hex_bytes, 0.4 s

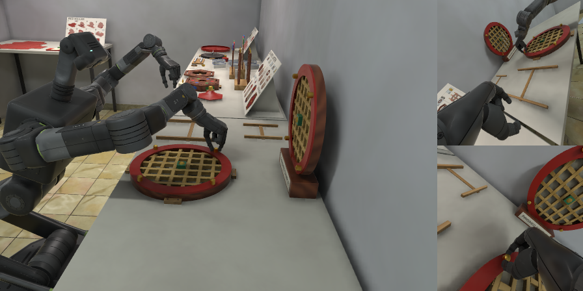R 10 499 1055, 5 100 0, 100 -5 -3, 5, tips 16 32 125, 16 58 126, 7 45 62, -10 43 56, -22 42 51. L -210 394 1497, 13 99 -11, -73 17 66, 27, tips 15 -18 124, 15 -76 125, 6 -44 74, -10 -40 66, -22 -39 60. Base. Camera 547, 1 42 91, 100 -4 0

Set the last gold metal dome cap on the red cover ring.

800800800800800800E627FF7B48087FC85A80D800800800800800800800800800800800800800800800B92800800800800800800800800800800800800800800800800800800
